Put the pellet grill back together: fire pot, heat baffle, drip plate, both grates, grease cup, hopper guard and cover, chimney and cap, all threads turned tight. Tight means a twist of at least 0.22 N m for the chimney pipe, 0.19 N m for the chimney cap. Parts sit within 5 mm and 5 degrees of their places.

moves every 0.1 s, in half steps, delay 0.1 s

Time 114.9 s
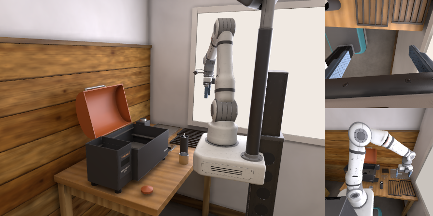C514 R575574643500600500530500595110e576472560

hold
R491492492500504500500
R478480477500510500497
R457478455500520500500
R436484434500530500482
R420492422500536500500
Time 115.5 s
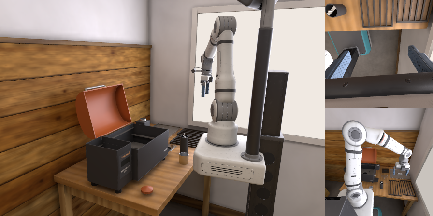C514 R566570634500600500543500590098e574470551

R413496414500540500473
R409496408501542502500
R409494408499542502473
R409494408499540502500
R409494408498540501477
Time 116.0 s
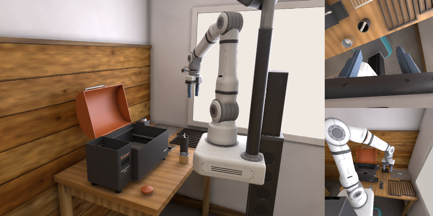C514 R543569610500600501573499568054e576469533

R409492406498542501500
R409492408499542502500
R409494408499540502500
R408494409499540502500
R413494414498540501500
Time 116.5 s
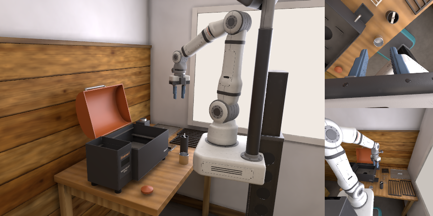C514 R519567585500600501593499536040e582469528

R422494421498536501500
R438490440499528502500
R456484459499518502500
R477486478499510502500
hold
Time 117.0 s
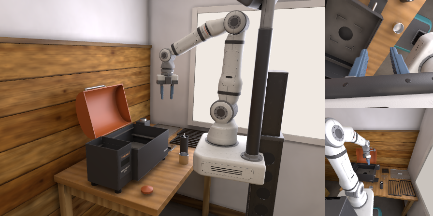C514 R506564571500600501599500515040e581469530

hold
hold
B496500496
B487500488
B475501474
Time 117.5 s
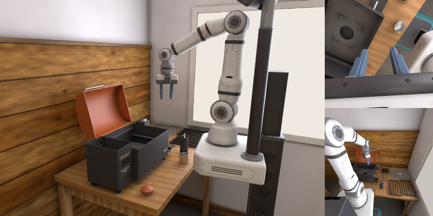C514 R506565570500600500599500514040e582469530

B465501460
B458501451
R501500502 B456501444
B458502442
B465502446
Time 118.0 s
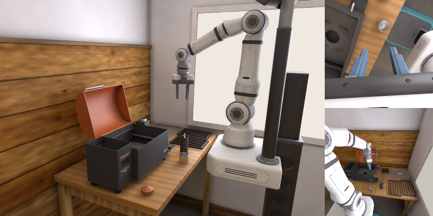C514 R533564571500600500600500502040e603469522

B475502456
B488503473
B501504480
B511505473
R494502502 B519505454
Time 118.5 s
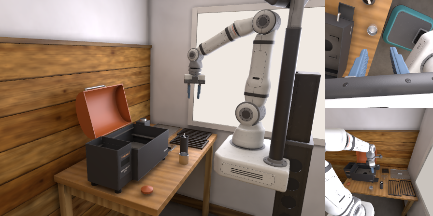C514 R542564577500600500600500494040e608469522

B526504433
R500500500 B532502411
R501500504 B534501395
R501500504 B534501388
R501498498500502500500 B532499388
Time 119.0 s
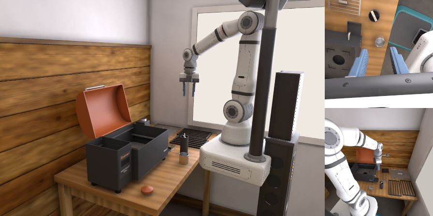C514 R539564597500600500597500477040e596469532

B530496398
R500504508 B522498415
B512498438
R500498494
R501500502500498500500
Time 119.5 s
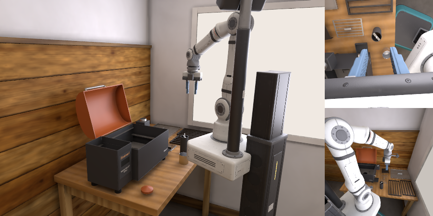C514 R546564614500600500591500458040e588469539

hold
R497498497
hold
hold
hold
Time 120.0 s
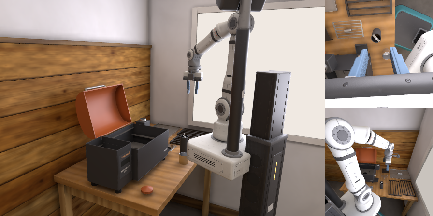C514 R546564615500600500591500458040e588469539

hold
hold
R500500500
R493494498 B500500500
R473480494501500502500
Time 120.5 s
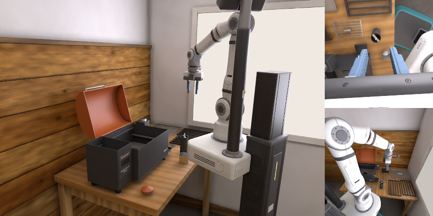C514 R546564614500600500591500458040e589469539

R447468489501500504500
R414468484502500506500
R391472479502500506500
R381472473504500507500
R379474472504500507500
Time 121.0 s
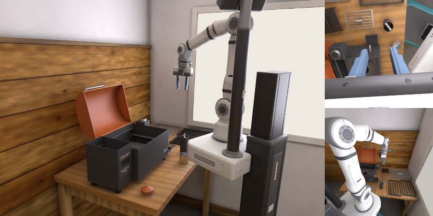C514 R523556609496600503591505458040e587469543

R377476475502500508500
R375476475503500510500
R373476476503500510500
R375476473503500510500
R375478473502500508500
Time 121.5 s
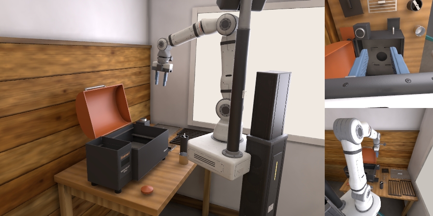C514 R490549601489599506590512458040e574470551

R375480475502500508500
R373482476503500510500
R373482476503500510500
R373482476503500510500
R373484476503500510500
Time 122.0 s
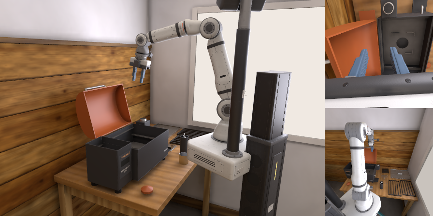C514 R457544594483598508589519459040e554475557

R373488474503500510500
R375488473505500509500
R373490474505500509500
R377494475503500510500
R384500475502500508500
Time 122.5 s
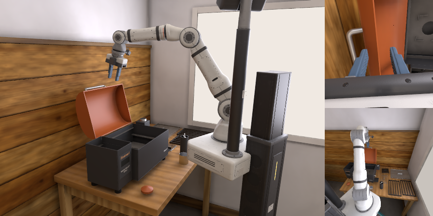C514 R427541587476596511587526459040e534484558

R400504480504500507500
R427510487
R456510494501500504500
R482506497
R496502499
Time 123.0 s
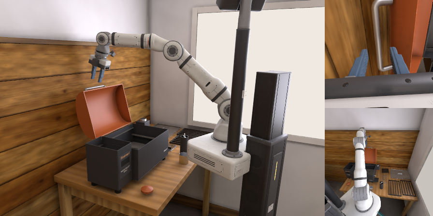C514 R406543582473595513586530460040e514500558

hold
hold
hold
R495516504
R490532509
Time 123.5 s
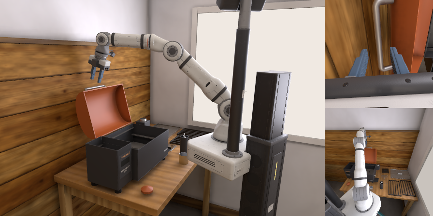C514 R406544583472595513586531460040e513501558

R487542512500502500500
R486542510
R488540508
R488534508
R494520506
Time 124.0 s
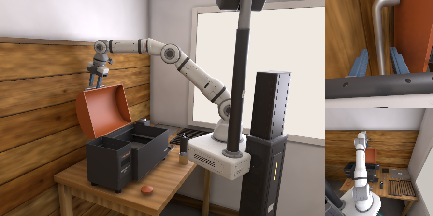C514 R403554585472595513586531459040e511504560

hold
hold
R502498499501500502469
hold
R500498500
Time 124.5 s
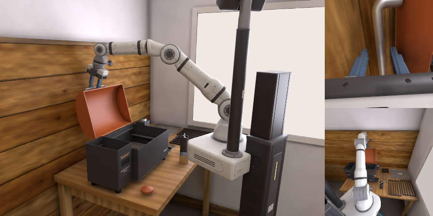C514 R403556586471595514586532459030e511504560

hold
hold
hold
hold
hold
R509488495501500502495
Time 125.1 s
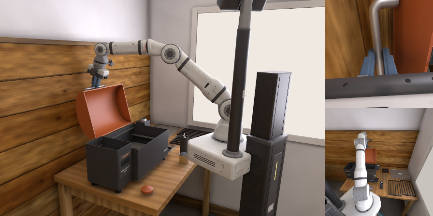C514 R404556585472595513586531459014e511504560

R527478486
R554464471
R574460463
R580466459
R581474459
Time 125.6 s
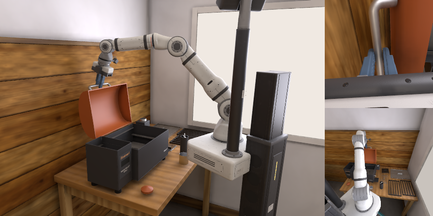C514 R414550580471595514585532459014e526489555

R583482458
R585490455
R585498455
R583504456499500496505
R581512459499500496504
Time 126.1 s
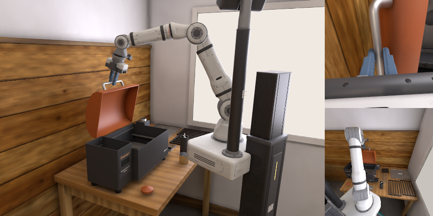C514 R436546570471595514585532459014e547477549

R580518459
R580526459
R576530460
R572536461
R570542462
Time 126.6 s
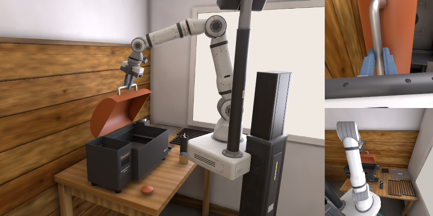C514 R455551560471595514585532459014e562472546

R567546465
R563550466
R559556467
R556560470
R550564472
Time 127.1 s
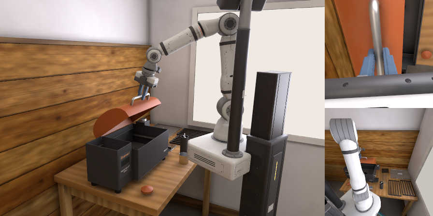C514 R476565551472595514586531459014e577469544

R546568473
R541570477
R535568479
R524558484
R515546489
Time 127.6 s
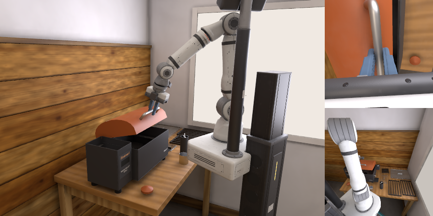C514 R488583545472595514586531459014e577469544

R510534493
R506528494
R505526494
R503524495
R503524495
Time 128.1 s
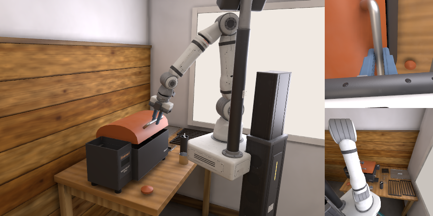C514 R492592543472595514586531459014e573470543

R501520496
R499512496
hold
hold
hold
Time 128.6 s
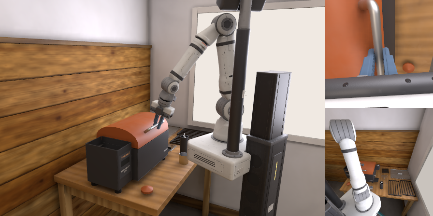C514 R493597542473595514586531459014e570470542

R494494500499500502526
hold
hold
hold
hold
hold
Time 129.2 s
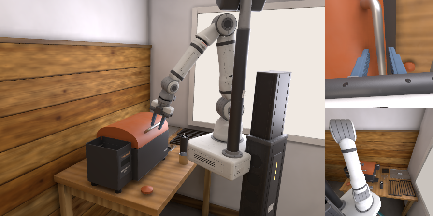C514 R493596542472595513586531459039e570470543

R504488499
R511464495
R513448494
R509448495
R489456503499498496500
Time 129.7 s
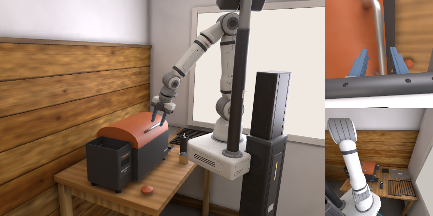C514 R494588541471595513586532459040e580469544

R457462515498494494500
R423470528498492492512
R398480535495488491500
R387488541495488489529
R384492544497488489500
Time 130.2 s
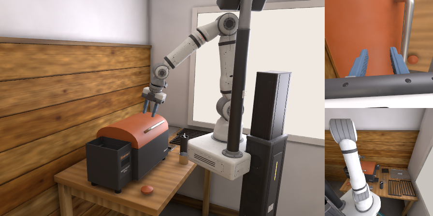C514 R477580547477597509590525465040e564471544

R384496544497486490540
R384502544497486490540
R384510544497488490540
R383516542497488490540
R385526541497488490540
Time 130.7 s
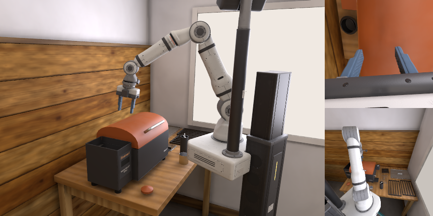C514 R445581558487599503596514475067e534483550

R389538540500486492534
R394552536500486492500
R401566532500488492500
R413582529498488494500
R425598523499488496500
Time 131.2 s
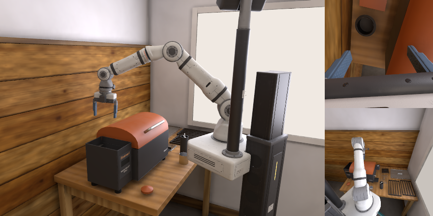C514 R417595568496600501599504487106e505510556

R443608517501492496500
R458618513501494498500
R471618509500496500500
R481614506500498500500
R490596503
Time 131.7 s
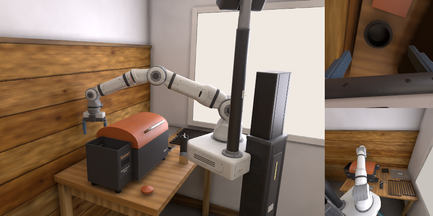C514 R405625572500600500600500493106e491537559

R496570499
R498538499501498502500
R500516500
R500504500
hold
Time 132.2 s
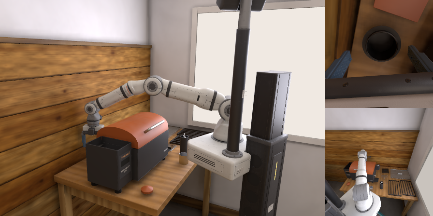C514 R404639572500600500600500494106e490544559

hold
R500498500
hold
R500498500
R500498500
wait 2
R505524496
R508550493
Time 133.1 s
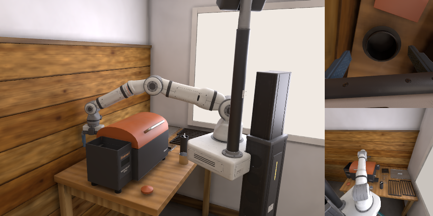C514 R404638572500600500600500494106e489544559

R506566494
R503562497
R502550499
R500532500
R500514500
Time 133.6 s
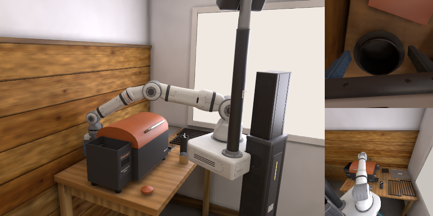C514 R405653571500600500600500494106e488552559

hold
hold
R500500500500500500460
R500500500500500500460
R500500500500500500460
R500498500500500500460
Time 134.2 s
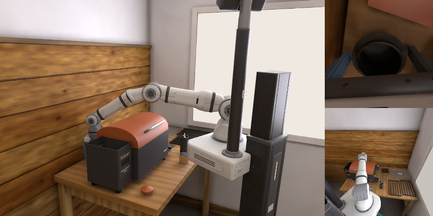C514 R405655571500600500600500494098e488553559

R500498500500500500460
R500498500500500500490
R500498500500500500490
R500498500500500500490
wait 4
R502476499
R502446499
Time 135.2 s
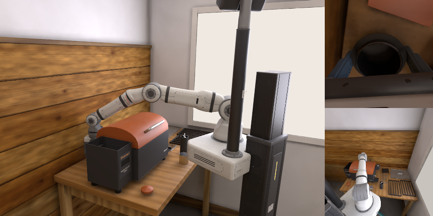C514 R405654571500600500600500494089e488553559

R504410499
R507388496
R510374493
R517370488
R526372482500498500500
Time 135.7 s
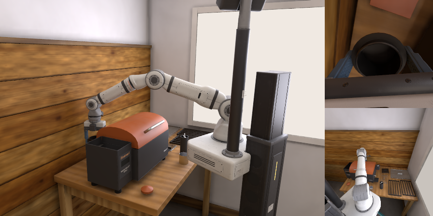C514 R408625569500600500600501494089e494531558

R535374477
R545380470501498498500
R555388462501498498500
R568400454502496499500
R580408448
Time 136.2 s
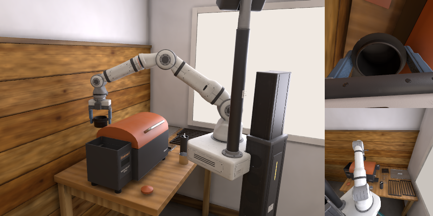C514 R420594561500600501600500497089e509505552

R589422442500496500500
R594434438
R599446434501498498500
R603454433
R606462430
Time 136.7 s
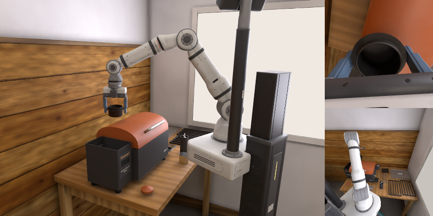C514 R446578545500600502600500499089e533484544

R608470429
R608480429
R610486429498502499500
R610494429
R610502429
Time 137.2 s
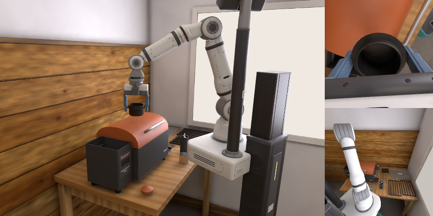C514 R475573527500600502600500498089e558473540

R606518428500502500500
R602534429
R588562438498496499500
R568588448498492499500
R541610462498492499500
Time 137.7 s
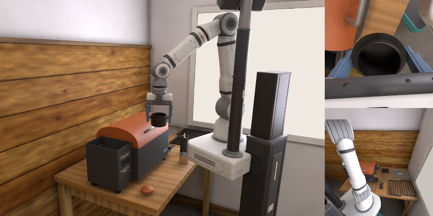C514 R500585510499600501600501500089e569470538

R522624475498492499500
R509630487498492499500
R504630493500494500500
R501630496500496500500
R501628496
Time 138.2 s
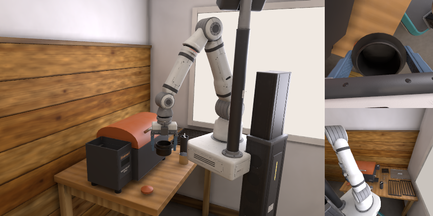C514 R503619506500600500600500506089e545479526

R499624498500498500500
R499614498
R499588498
R500558500
R501526502
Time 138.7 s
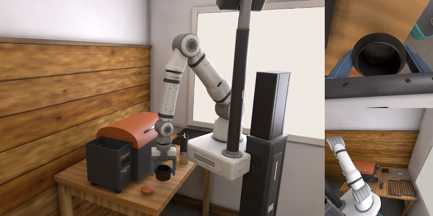C514 R503645506500600500600500507089e525494517

hold
R502498499
hold
hold
hold
R498498501
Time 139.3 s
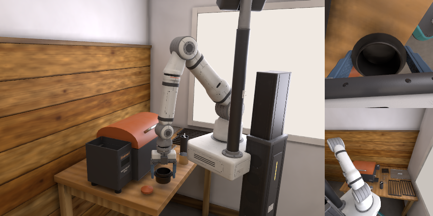C514 R503647506500600500600500507089e522497515

R496500501
R497516503
R499532502
R500530500
R499520498
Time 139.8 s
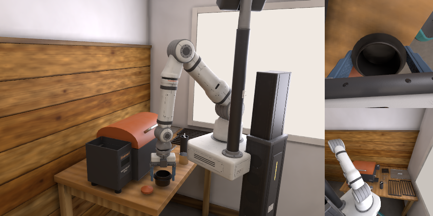C514 R503652506500600500600500507089e518501514

R500516500
R500516500
hold
hold
R500508500498500501520
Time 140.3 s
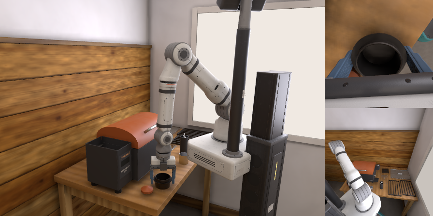C514 R503654506500600500600500507089e517503513

hold
hold
hold
hold
hold
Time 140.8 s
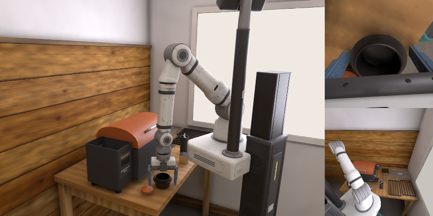C514 R503655506500600500600500507109e516504513

R500494500
R500472500
R500446500500500500500
R503418503
R511398507502504501500
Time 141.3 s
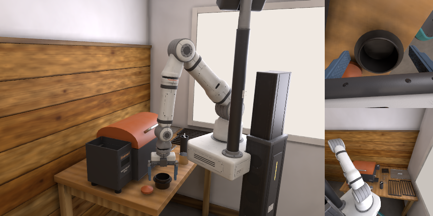C514 R503645507500600500600500507109e524495517

R517384514504510505500
R523378522502516508481
R526378532503522510500
R527380540503526511460
R517382549504528513460
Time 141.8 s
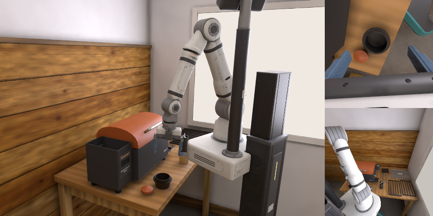C514 R509613513492600503599508491096e557474532

R505384557503528516460
R491390567503528518460
R477400576504528520462
R460426581504526520500
R447454581505524515500
